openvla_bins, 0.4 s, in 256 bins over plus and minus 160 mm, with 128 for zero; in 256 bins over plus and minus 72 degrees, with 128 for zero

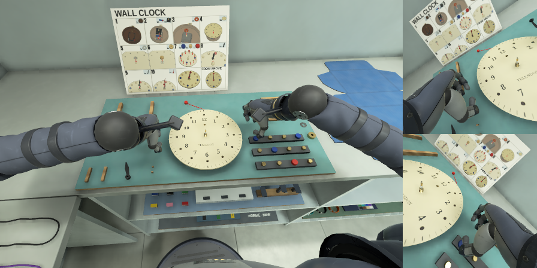R 163 -23 600, -6 61 79, -35 -75 56, 25, tips 20 18 108, 17 74 108, 6 43 75, -9 40 66, -22 39 60. L -128 23 549, 11 58 81, 13 79 -59, 10, tips 21 -29 107, 18 -65 108, 7 -44 74, -10 -41 66, -21 -39 60. Camera 517, 0 -60 -80

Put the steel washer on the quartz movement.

204 116 138 130 105 93 61 127 129 128 128 128 128 128 128 128 128 128 128 128 128 128 77 104 92 129 143 161 29 127 128 128 128 128 128 128 128 128 128 128 128 128 128 128
